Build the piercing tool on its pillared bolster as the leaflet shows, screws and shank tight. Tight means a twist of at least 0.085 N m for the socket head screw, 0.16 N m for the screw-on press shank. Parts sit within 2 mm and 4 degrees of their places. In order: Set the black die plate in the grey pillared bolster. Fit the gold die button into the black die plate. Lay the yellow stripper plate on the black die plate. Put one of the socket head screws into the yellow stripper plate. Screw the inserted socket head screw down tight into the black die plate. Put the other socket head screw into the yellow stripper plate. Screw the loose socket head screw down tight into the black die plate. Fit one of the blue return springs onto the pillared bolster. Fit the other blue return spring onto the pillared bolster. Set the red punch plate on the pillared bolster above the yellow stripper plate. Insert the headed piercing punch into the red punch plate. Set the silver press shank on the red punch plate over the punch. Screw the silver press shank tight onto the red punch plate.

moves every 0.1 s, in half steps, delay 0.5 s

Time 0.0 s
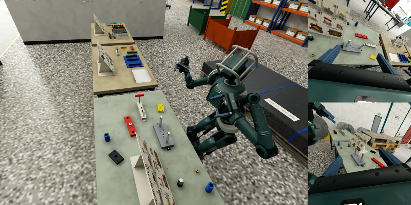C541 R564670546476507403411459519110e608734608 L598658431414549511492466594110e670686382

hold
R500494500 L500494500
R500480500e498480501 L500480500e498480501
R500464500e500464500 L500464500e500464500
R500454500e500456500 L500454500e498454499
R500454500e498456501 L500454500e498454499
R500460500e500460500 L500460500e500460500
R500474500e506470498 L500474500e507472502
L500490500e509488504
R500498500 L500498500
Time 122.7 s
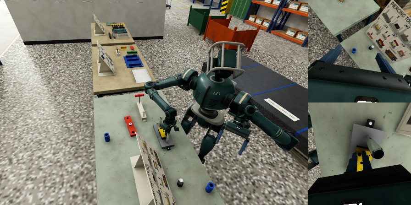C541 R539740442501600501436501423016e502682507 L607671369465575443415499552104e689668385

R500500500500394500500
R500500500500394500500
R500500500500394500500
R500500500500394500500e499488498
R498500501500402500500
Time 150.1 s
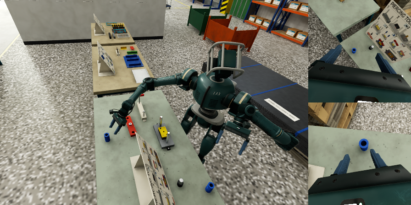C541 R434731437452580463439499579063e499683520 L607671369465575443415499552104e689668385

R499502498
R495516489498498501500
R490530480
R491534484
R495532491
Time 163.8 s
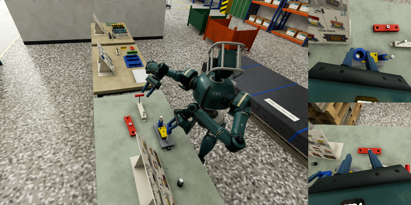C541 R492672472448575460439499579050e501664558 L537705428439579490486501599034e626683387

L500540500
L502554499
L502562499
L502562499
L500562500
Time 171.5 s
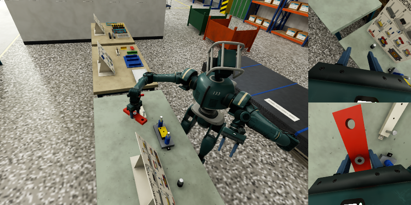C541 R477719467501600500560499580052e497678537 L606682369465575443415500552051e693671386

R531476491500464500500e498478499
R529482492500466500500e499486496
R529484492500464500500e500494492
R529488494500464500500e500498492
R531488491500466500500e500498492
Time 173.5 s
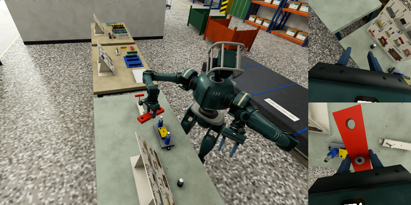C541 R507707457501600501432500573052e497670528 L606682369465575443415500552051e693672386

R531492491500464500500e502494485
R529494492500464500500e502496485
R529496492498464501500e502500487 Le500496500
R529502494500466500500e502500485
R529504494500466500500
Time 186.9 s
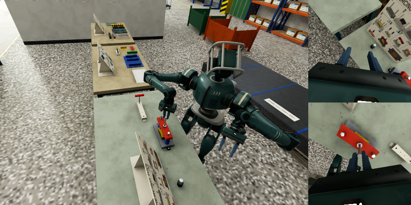C541 R533704449501600500407501538015e499663515 L607682369465574443415500552051e693671386

R500510500
R500512500
R500512500
R500510500
R500510500
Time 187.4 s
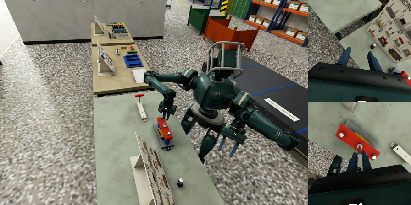C541 R533707449501600500407501538015e499664515 L607682369465574443415500552051e693671386

R500510500
R500510500
R498510501
R498512501
R500512500
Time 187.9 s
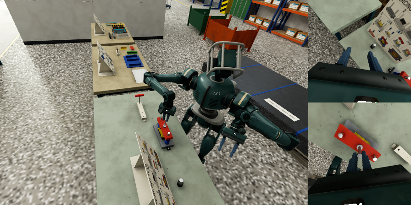C541 R533710449501600500407501538015e499666515 L607682369465574443415500552051e693671386

R500510500
R500510500
R500510500
R500510500
R500510500
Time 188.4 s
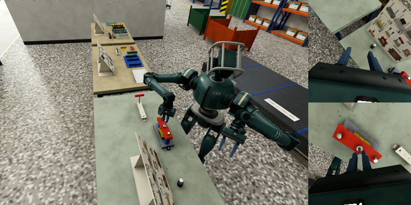C541 R533713449501600500407501538015e499667515 L607682369465574443415500552051e693671386

R500512500
R500512500
R500512500
R500510500
R500510500
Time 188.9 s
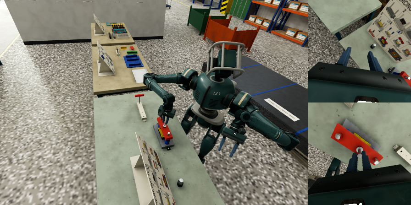C541 R533716449501600500407501538015e499668515 L607682369465574443415500552051e693671386

R500510500
R500510500
R500510500
R500512500
R500512500
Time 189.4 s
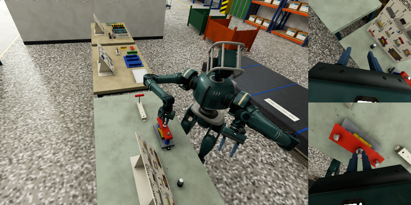C541 R533719449501600500407501538015e499670516 L607682369465574443415500552051e693671386

R500510500
R500510500
R500508500
hold
hold
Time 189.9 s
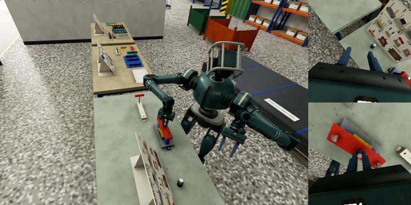C541 R533722449501600500407501538015e499672516 L607682369465574443415500552051e693671386

R500500500502500499511 L480520495507502494497
R498496501500500500500 L458542491514504490500
R490476503496502501500 L439562484521506486500
R482452509493506504500 L430572483524508481500
R459438524483516513500 L424576482526508480500
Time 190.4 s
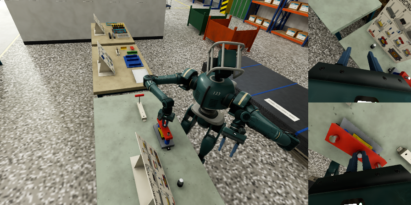C541 R533724449501600500407501538015e499672516 L607682369465574443415500552051e693671386

R435434535473524522500 L422576483526508480500
R425434542468528526500 L425574484524508481500
R421432544468528526500 L427576484524508483500
R423430543468528526500 L426576482526508482500
R423432543468528526500e514488594 L426576482526508480500
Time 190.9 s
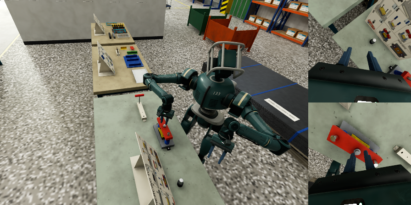C541 R530717451498600496409500541026e498670518 L593697365473587458417502556048e679675381

R425434544469528523500e519490588 L429576485522508483500
R429436543471526523500 L435572485521506486500
R442446536476522519500 L451562487517506487500
R457460525482516516500 L466548491510504491500
R477478513490508509500 L482528495
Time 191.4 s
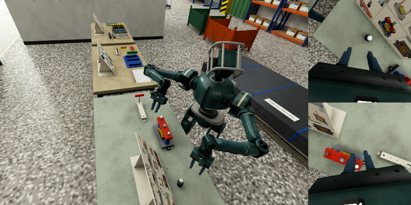C541 R506696464466589469426496567026e499664549 L570720359490599486423501563048e647681380

R493492504 L495508497500500500500
hold
hold
hold
hold
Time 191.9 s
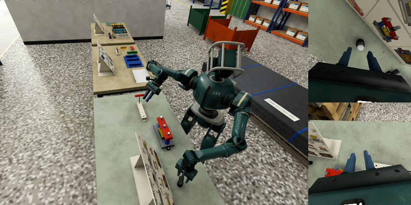C541 R493684472447575460439499579026e503664562 L559734356500600500425500567048e628684386

L500520500
L499538502
L499542502
L500536500
L500530500
L500526500
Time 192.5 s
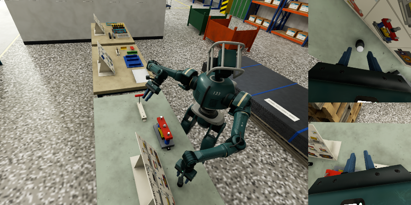C541 R492683472447575460439499579026e503664563 L558735356500600499425500567048e627684387

L500518500
hold
hold
hold
hold
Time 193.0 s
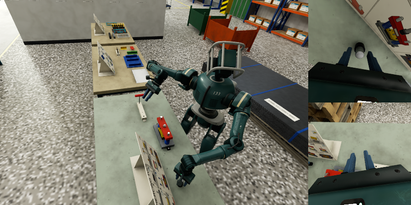C541 R493683472447575460439499579026e503664563 L558746356500600499425500567048e626689388

L500500500500500500460
L500500500500500500460
L500500500500500500460
L500500500500500500463
hold
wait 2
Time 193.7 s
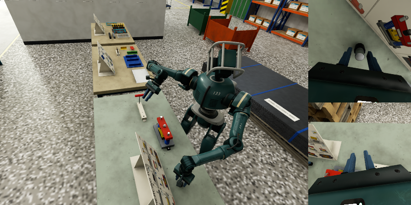C541 R493683472447575460439499579026e503664563 L558747356500600499425500567037e626689388

hold
L500470500
L500438500
L497408505
L497396511500498500500
L495394524500492500500
L489402543502488499500
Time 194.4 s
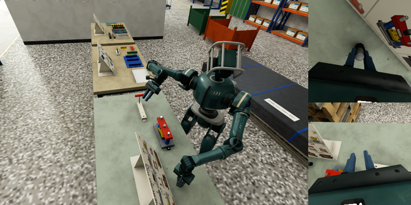C541 R493683472447575460439499579026e503664563 L558746356500600499425500567025e626689388

L483416563500484500500
L478434581500478500500
L475456595500474500500e489474505
Re500502500 L474472603502472499500e485464506
L474488605502472499500e476478511
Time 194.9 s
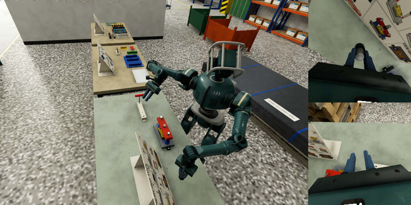C541 R492683472447575460439499579026e503664563 L557721360500600499423500564025e627677386

Re501494504 L472496606502470499500e471492517
L470502606502470499500e467484522
Re500506500 L470500606500470500500e463482523
L473496608500470500500e460490528
L473496608501470502500
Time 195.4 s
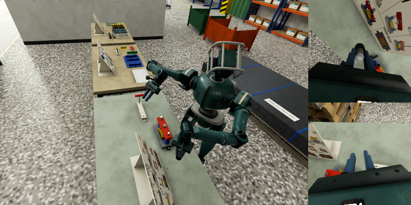C541 R492683472447575460439499579026e503664563 L550707385500600499410500544025e622670388

L472504606500470500500
L472500604502472499500
L472504606502472499500
L473508601501472502500
L479512579501478502500
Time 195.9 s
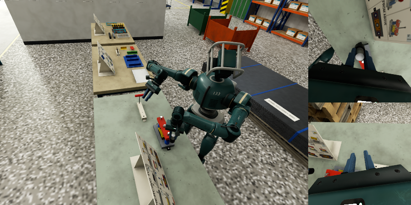C541 R492683472447575460439499579026e503664563 L543707411500600500402500520025e614667393

L486516554500484500500
L495512524
hold
hold
hold
